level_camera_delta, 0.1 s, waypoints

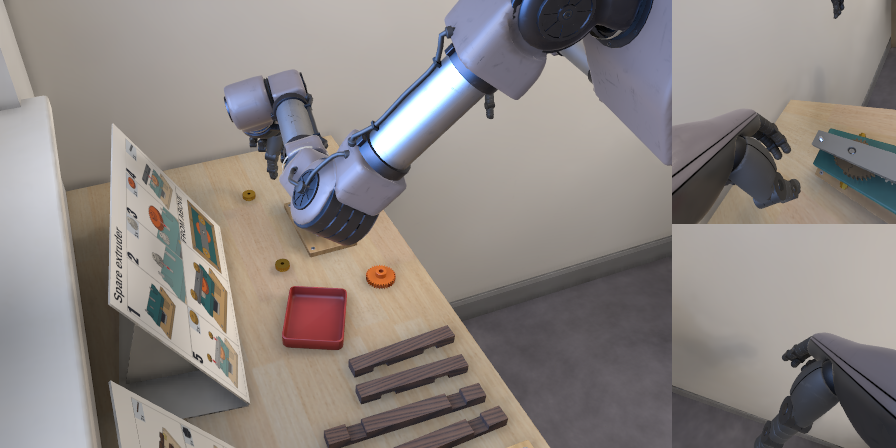R 316 747 1294, 0 100 0, -20 0 98, 96, tips 15 -12 123, 26 105 124, 5 106 125, -16 106 122, -40 102 103. L -112 754 1058, -1 100 1, -15 0 -99, 37, tips 15 -21 124, 23 -72 125, 5 -72 125, -11 -40 66, -27 -38 59. Base. Camera 1720, 0 65 76, 100 0 0

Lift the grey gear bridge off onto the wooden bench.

R500500500500500500500 L540486477500555499501t500500500i500500500m500499500r500500500l500500500 B500500500
